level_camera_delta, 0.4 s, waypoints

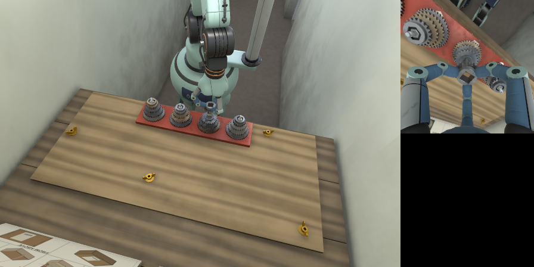R 58 604 558, 0 100 -1, 99 0 -12, 29, tips 0 -24 132, 20 11 132, -17 10 131. Base. Camera 730, 3 81 59, 100 -3 0

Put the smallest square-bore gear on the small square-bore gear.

R500519498500502499485t500515491i481487485m517490487 B500500500
